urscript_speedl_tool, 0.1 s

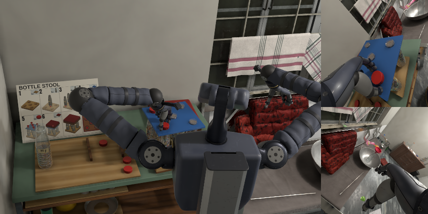R 613 952 1595, 0 100 0, 90 0 43, 96, tips 15 -12 123, 21 106 124, 4 106 125, -12 107 122, -28 104 102. L 69 1000 1451, 0 100 0, -38 0 -92, 54, tips 15 -12 124, 23 -81 125, 7 -82 125, -10 -40 66, -21 -39 59. Base. Camera 1255, 3 53 85, 100 -5 0

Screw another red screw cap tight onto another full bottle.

speedl(in_tool([0.000, 0.000, 0.000, 0.00, 0.00, 0.00]), a=5) # right
rq_move(0) # right
set_thumb([0.000, 0.000, 0.000]) # right
set_index([0.000, 0.000, 0.000]) # right
set_middle([0.000, 0.000, 0.000]) # right
set_ring([0.000, 0.000, 0.000]) # right
set_little([0.000, 0.000, 0.000]) # right
speedl(in_tool([0.000, 0.000, 0.000, 0.00, 0.01, -1.86]), a=5) # left
rq_move(111) # left
set_thumb([0.000, 0.000, 0.000]) # left
set_index([0.000, 0.000, 0.000]) # left
set_middle([0.000, 0.000, 0.000]) # left
set_ring([0.000, 0.000, 0.000]) # left
set_little([0.000, 0.000, 0.000]) # left
set_base([0.000, 0.000, 0.00])
